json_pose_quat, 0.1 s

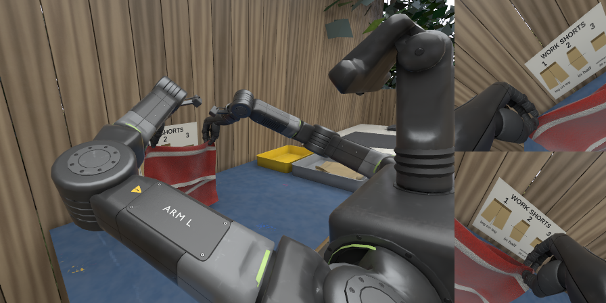R 695 -123 300, 34 0 -94, 94 0 34, 5, tips 16 41 122, 21 62 126, 4 61 126, -13 52 121, -28 54 109. L 691 110 334, 33 0 -94, -94 0 -33, 0, tips 18 -43 122, 22 -57 126, 4 -56 126, -13 -49 122, -28 -51 109. Base. Camera 15 406 491, 71 -65 -26, -68 -73 -3
{"right": {"position": [0.695, -0.123, 0.300], "rotation": [0.120, 0.696, 0.697, 0.123], "gripper": 0.005, "thumb": [0.016, 0.041, 0.122], "index": [0.021, 0.062, 0.126], "middle": [0.004, 0.061, 0.126], "ring": [-0.013, 0.052, 0.121], "little": [-0.028, 0.054, 0.109]}, "left": {"position": [0.691, 0.110, 0.334], "rotation": [0.120, -0.696, 0.698, -0.119], "gripper": 0.000, "thumb": [0.018, -0.043, 0.122], "index": [0.022, -0.057, 0.126], "middle": [0.004, -0.056, 0.126], "ring": [-0.013, -0.049, 0.122], "little": [-0.028, -0.051, 0.109]}, "base": [0.000, 0.000, 0.000]}

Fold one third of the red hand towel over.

{"right": {"position": [0.691, -0.122, 0.290], "rotation": [0.117, 0.696, 0.698, 0.120], "gripper": 0.000, "thumb": [0.018, 0.059, 0.115], "index": [0.020, 0.044, 0.120], "middle": [0.005, 0.051, 0.122], "ring": [-0.013, 0.052, 0.122]}, "left": {"position": [0.684, 0.110, 0.323], "rotation": [0.116, -0.696, 0.699, -0.115], "thumb": [0.018, -0.062, 0.114], "index": [0.020, -0.042, 0.120], "middle": [0.004, -0.048, 0.122], "ring": [-0.013, -0.050, 0.122], "little": [-0.028, -0.052, 0.109]}}
